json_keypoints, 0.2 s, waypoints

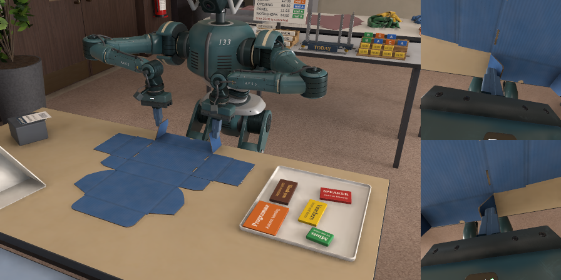R 335 -115 67, 1 6 -100, 1 -100 -6, 0. L 332 123 66, 2 -8 -100, 1 -100 8, 0. Base. Camera 1531 695 709, -80 -40 -45, -44 90 -1
{"right": {"points": [334.0, -122.2, 187.1, 334.6, -105.4, 67.9, 334.8, -125.3, 66.7]}, "left": {"points": [330.1, 133.7, 185.7, 332.2, 113.5, 67.0, 332.0, 133.4, 65.3]}, "base": [0.0, 0.0, 0.000]}

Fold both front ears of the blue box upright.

{"right": {"points": [332.9, -98.8, 175.0, 333.5, -81.5, 55.8, 333.7, -101.5, 54.6]}, "left": {"points": [330.6, 110.3, 173.4, 332.9, 89.7, 54.7, 332.7, 109.6, 53.0]}}
